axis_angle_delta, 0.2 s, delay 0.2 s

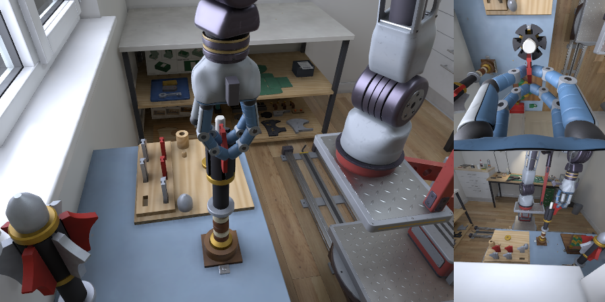R 725 214 368, 0 -1 -100, -100 -3 0, 2, tips 18 -9 145, 18 10 145, -18 6 145, -18 -5 145. Base. Camera 790 617 686, -13 -77 -63, -99 16 1

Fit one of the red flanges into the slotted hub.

position: 0.1 0.1 -3.6; rotation: -0.01 0.03 -1.00 1.9; gripper: 0.0; thumb: 0.0 1.0 -0.5; index: 0.0 -1.4 -0.7; middle: 0.0 -1.6 -0.8; ring: 0.0 1.6 -0.8
base: 0.0 0.0 0.0
